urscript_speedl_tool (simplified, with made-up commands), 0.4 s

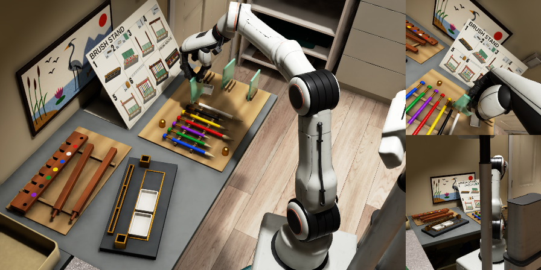R 51 1101 1309, 7 100 -4, -88 8 47, 1, tips 21 57 176, 33 80 178, 9 79 177, -14 60 80, -31 59 72. Base. Camera 2159, 5 73 69, 100 -7 0

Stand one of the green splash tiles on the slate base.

speedl(in_tool([0.236, -0.008, -0.004, 0.10, -0.01, -0.15]), a=5)
rq_move(254)
set_thumb([0.000, 0.000, 0.000])
set_index([0.000, 0.000, 0.000])
set_middle([0.000, 0.000, 0.000])
set_ring([-0.002, 0.003, -0.002])
set_little([0.000, 0.000, 0.000])
set_base([0.000, 0.000, 0.000])
